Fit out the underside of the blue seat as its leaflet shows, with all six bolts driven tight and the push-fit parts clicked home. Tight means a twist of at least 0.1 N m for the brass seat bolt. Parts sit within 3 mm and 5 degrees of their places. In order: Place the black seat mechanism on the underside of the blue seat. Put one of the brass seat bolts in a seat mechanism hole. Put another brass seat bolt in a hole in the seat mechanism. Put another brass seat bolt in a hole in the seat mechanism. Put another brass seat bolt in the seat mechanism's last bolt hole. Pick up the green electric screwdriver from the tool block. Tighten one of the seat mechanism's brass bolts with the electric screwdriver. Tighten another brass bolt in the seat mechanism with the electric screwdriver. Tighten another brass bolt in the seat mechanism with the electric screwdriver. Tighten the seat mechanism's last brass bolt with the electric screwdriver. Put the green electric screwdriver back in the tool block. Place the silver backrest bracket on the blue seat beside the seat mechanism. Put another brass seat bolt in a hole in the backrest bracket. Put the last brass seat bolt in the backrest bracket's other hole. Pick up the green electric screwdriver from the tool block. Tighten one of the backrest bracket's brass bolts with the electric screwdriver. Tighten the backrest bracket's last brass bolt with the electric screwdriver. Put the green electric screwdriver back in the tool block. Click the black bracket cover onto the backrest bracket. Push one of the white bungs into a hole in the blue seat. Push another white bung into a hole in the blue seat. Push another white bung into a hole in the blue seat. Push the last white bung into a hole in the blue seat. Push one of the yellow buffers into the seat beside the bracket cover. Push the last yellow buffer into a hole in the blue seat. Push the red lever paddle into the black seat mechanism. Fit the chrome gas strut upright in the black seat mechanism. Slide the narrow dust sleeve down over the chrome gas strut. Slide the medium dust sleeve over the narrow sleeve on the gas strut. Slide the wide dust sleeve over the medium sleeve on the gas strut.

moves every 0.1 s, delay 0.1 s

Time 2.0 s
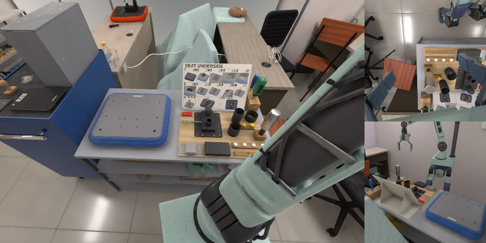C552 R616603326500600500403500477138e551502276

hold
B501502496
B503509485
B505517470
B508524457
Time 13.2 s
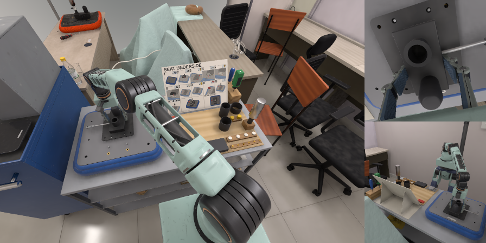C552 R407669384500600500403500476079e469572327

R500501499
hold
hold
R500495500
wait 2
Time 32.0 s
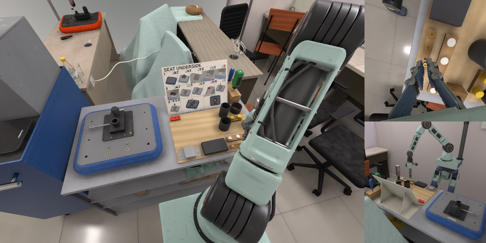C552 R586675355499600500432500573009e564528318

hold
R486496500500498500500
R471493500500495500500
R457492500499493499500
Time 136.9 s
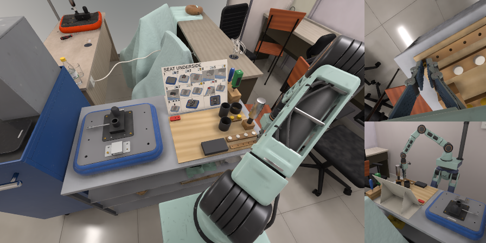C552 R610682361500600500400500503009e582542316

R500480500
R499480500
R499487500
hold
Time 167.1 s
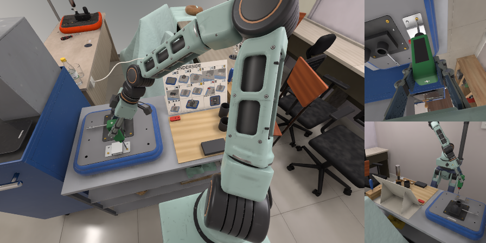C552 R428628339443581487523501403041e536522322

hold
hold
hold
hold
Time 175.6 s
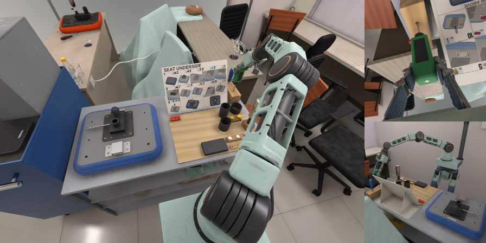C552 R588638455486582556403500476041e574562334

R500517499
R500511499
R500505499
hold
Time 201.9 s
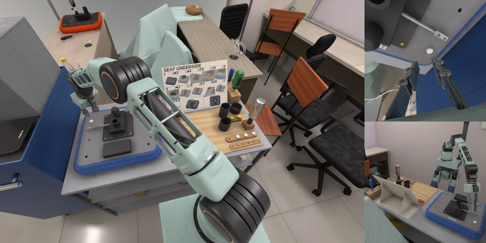C552 R382650383463590523449501414033e474546320

R554492496
R555494496
R554497495499499499500
R554499495499498499500
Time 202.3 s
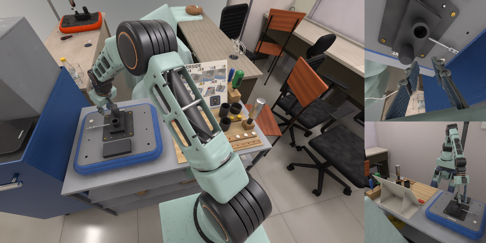C552 R402646382463590523448501414033e485534320

R554500496499496499500
R553501496498495498500
R554502496498496498500
R555503496499496498500
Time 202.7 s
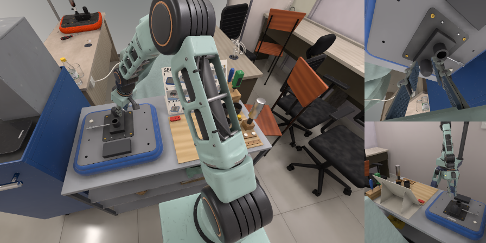C552 R428646379463591520453501412033e507524321

R555504495499495499500
R554504495499495499500
R554505496499495499500
R554505496498495498500
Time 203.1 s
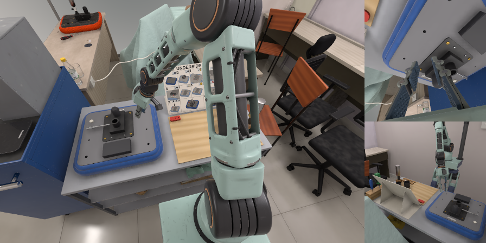C552 R452647377463591518459501409033e525521321

R555506496498496498500
R554506496499496499500
R554506495499495499500
R554506495499495499500e542505493
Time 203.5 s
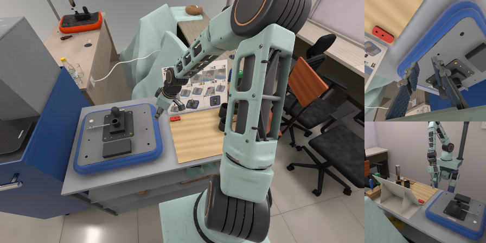C552 R476649375463592514466500406033e543521319

R554506495499496498500e541505491
R555507495499496498500e538506490
R553507496499495499500e535506489
R554507495499495499500e534507487
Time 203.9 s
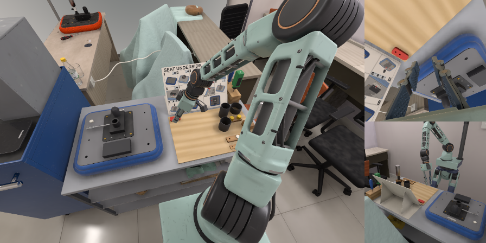C552 R499652373464593511472500404033e560524315

R555507495500496499500e532507486
R553507496500496498500e530508487
R553508496499496498500e528510487
R554509495499496498500
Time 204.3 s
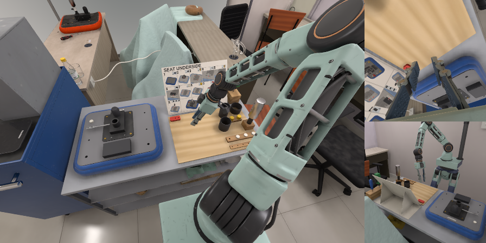C552 R522655372465593508479500402033e574528309

R554509495500495498500
R553509496500495499500
R553511496499496499500
R552512495499496498500
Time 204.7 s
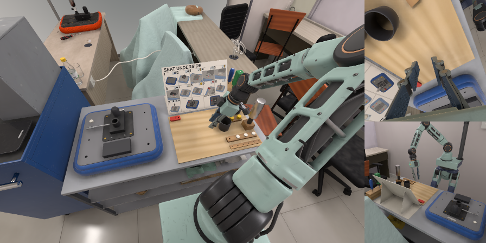C552 R545659370465594505486500401033e585533303

R552513495500496498500
R553516495500496498500
R549519496500496498500
R544521497500496498500
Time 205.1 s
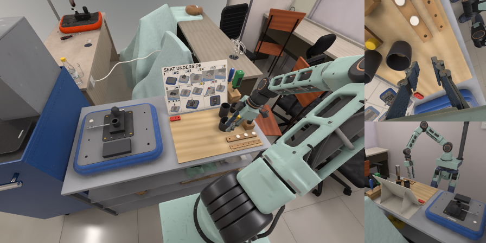C552 R568665368467594503492500400033e594541300

R534522497500496498500
R520521498
R510516499500499499500
hold
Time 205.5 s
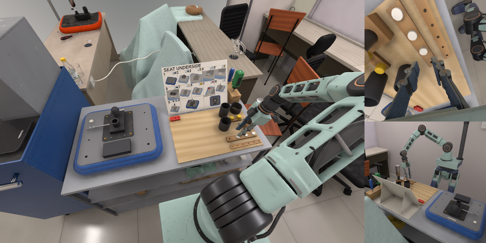C552 R580674367468595501497500400033e598549300

hold
hold
hold
R499509500
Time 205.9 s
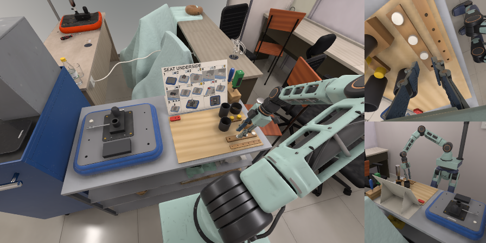C552 R581675367469595501497500400033e598549301

R499517500
R499518500
R500512500
R500506500
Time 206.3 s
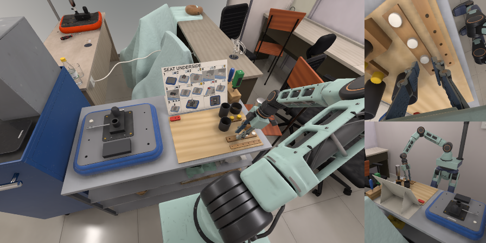C552 R580681367468595501497500400033e599553303

hold
hold
R500500500500500500479
hold
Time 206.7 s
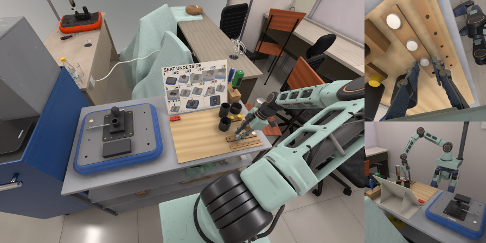C552 R581682367469595501497500400033e599554303

hold
hold
hold
hold
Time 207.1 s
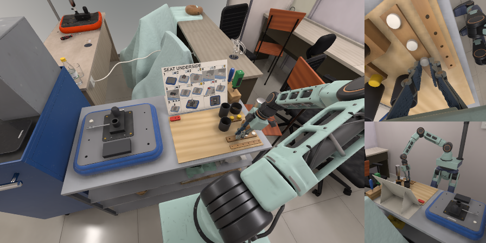C552 R581682367468595501497500400019e599554303

R500498500500500500491
R500492500
R500485500
R500480500
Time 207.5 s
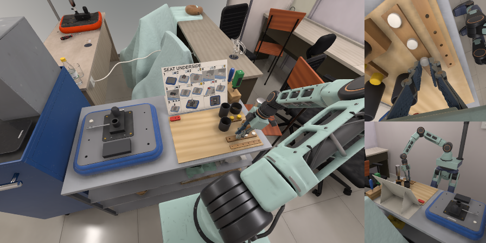C552 R581678367469595501497500400019e599551302

R500481499
R500488500
hold
hold
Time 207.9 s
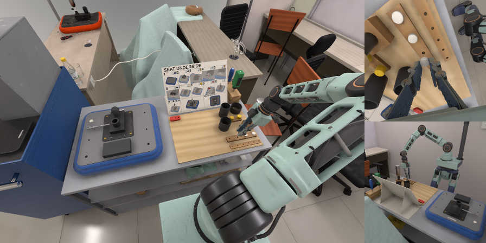C552 R581673367469595501497500400019e598548300

R500500500
R498499500
R487496499
R473493498
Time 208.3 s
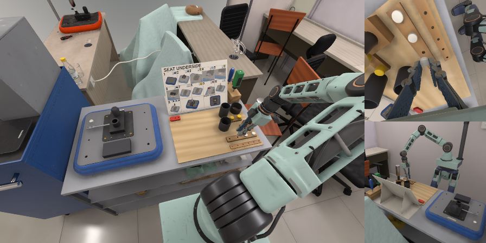C552 R578672367468595501497500400019e597547300

R459493497
R451493497
R447494497
R447495497
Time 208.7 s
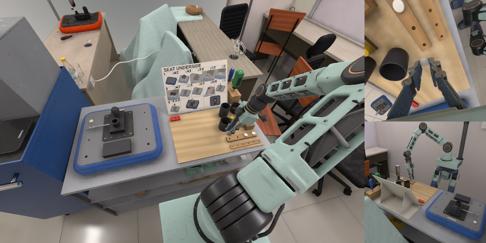C552 R559669365469595501497500400019e589539304

R447495496
R446495496500501501500
R447496497500502501500
R447496497500502500500
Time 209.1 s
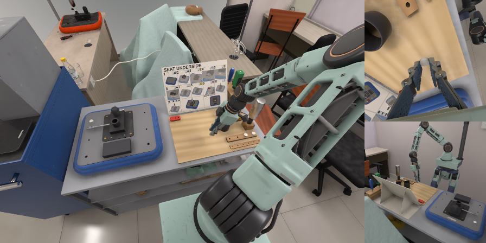C552 R536668364469595502495500400019e579533311

R446495497500502500500
R446496497500502500500
R447496497500502501500
R447496497500502501500
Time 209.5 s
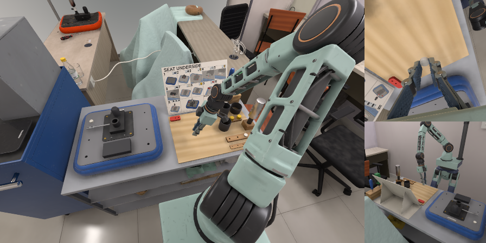C552 R512666362469595502492500400019e564528318

R447496496500502501500
R447496496500502500500
R447496497500502500500
R447497497500503500500
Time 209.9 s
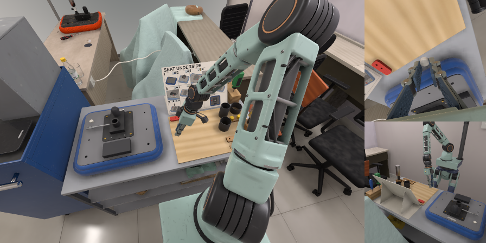C552 R489664360470595503489500401019e546525323

R447496498
R446496497500502501500
R446496497500502501500
R446497497500503500500
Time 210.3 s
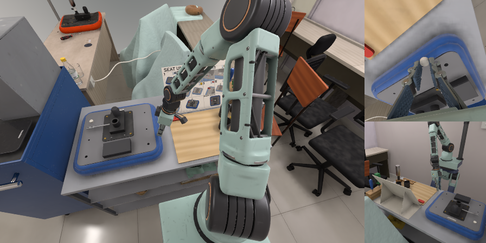C552 R466663359469595504485499401019e528525325

R446497496
R446497496501502500500
R447497497501502501500
R447497497500502501500
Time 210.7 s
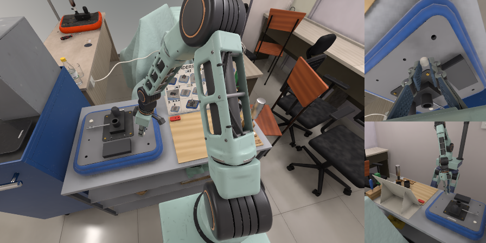C552 R442662358470595505482500402019e509526324

R447497497500502500500
R446497497501503500500
R446498497
R447498497500502501500
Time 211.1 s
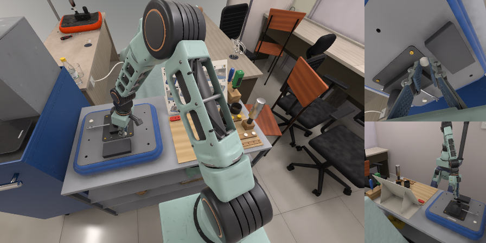C552 R419661356471595506479500402019e493530321

R447499497500502501500
R446500496501503500500
R446501496
R447501497501502501500
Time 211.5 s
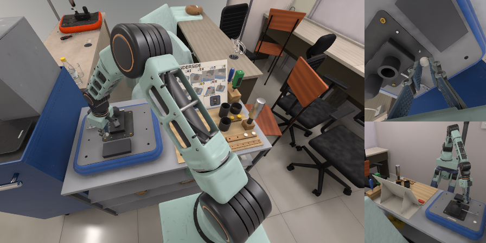C552 R399661355471595507476499403019e481536319

R450503498500502501500
R456505498500502501500
R466507498501502501500
R478509499
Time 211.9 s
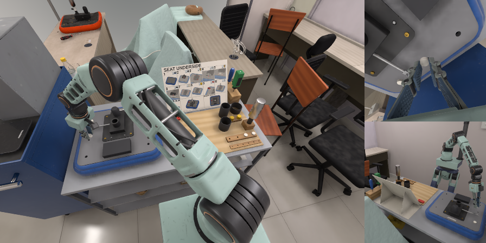C552 R377663353471595507473499404019e465551315

R490506500
hold
hold
R500500500
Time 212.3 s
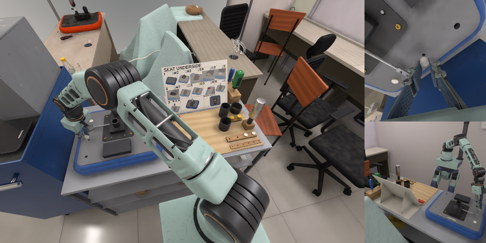C552 R374664353470595508472500404019e463553314

R499501500
R500507500
R501512499
R501513500
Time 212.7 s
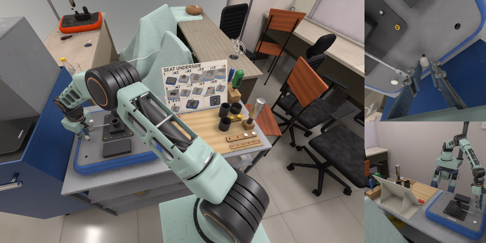C552 R374667353470595508472500404019e463555315

R500510500
R500509500
R500511500
R500514500
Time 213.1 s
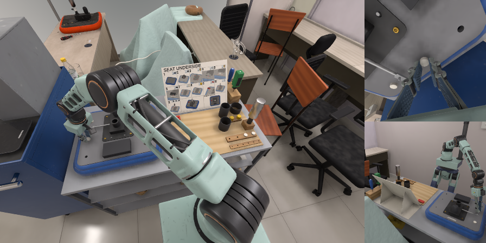C552 R374670354470595508472500404019e462556315

R500515500
R500515500
hold
hold
R500505500
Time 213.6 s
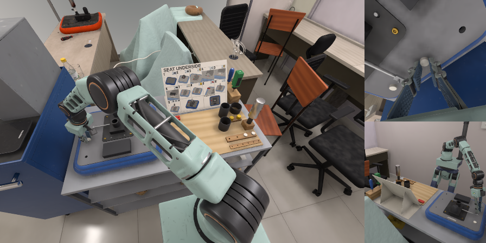C552 R374671354470595509472500404019e461557316

R500500500
R500498499
hold
hold
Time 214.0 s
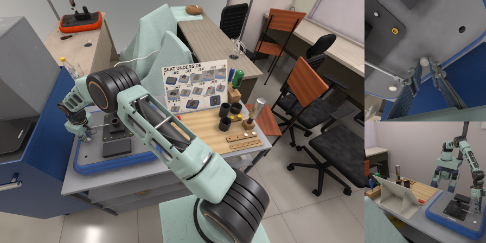C552 R374671353470595508472500404019e462557315

R500500500
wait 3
R500500500500500500513
hold
hold
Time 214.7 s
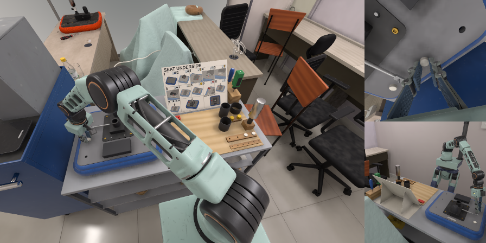C552 R374671353470595508472500404025e462557315

hold
R501494500
R501479500
R506466501500501500500
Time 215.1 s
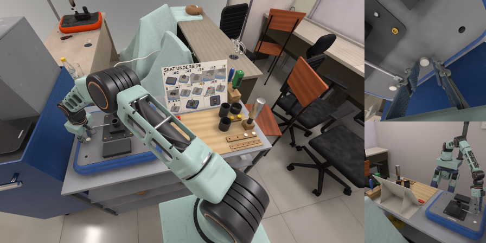C552 R375669353470595508472500404033e463554314

R520462505500502500500
R535467509499503500500
R545477513499504500500
R551486515500504499500
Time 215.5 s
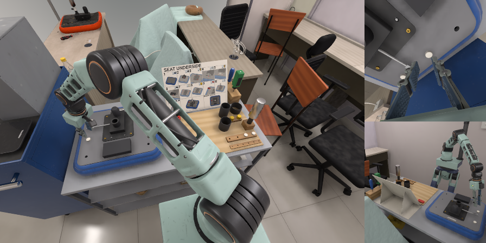C552 R385654356470595509469500405033e474539315

R552493515500503499500
R554496515499503500500
R554499515499504500500
R554500515500504499500
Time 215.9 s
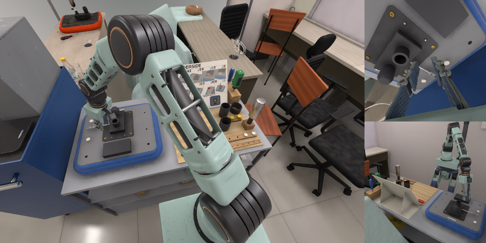C552 R408651363470595511464499407033e488529317

R553501514500504499500
R553502514499504499500
R554503515499503499500
R553503514500503499500
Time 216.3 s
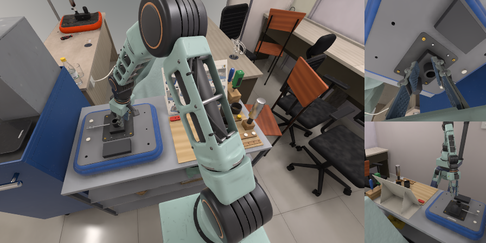C552 R431651369471595513458499409033e501524319

R554503513500504500500
R554503510500504500500
R554503510500503500500
R555503509500503499500
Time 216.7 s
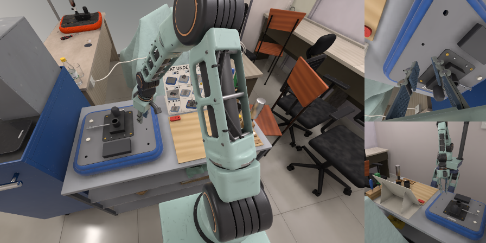C552 R454652374472595515454500411033e516521320

R555503507499504499500
R555503506499504499500
R554503505500504500500
R555503504500504500500
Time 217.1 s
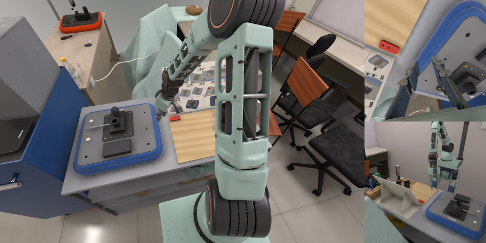C552 R478654377473595516449500414033e531520319

R556503503500503500500
R555503502500503500500
R555504500499504499500
R555503499500504499500
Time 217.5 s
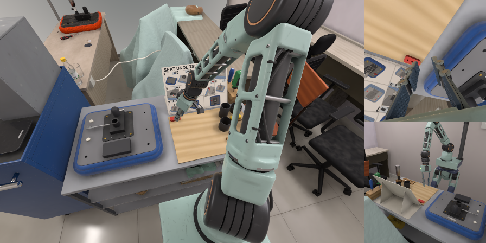C552 R502655378474595517444500417033e546520316

R556503497500504500500
R556503496500504500500
R555503495500503500500
R555504494500503499500
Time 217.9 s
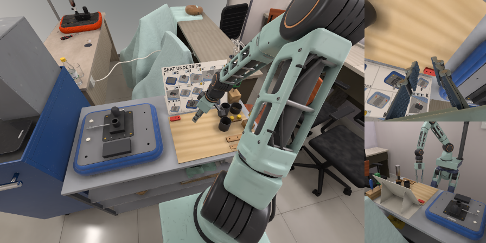C552 R526656377475595519440500420033e561521311

R555504493500504499500
R555504493499504500500
R556504493499504500500
R554506493500504500500
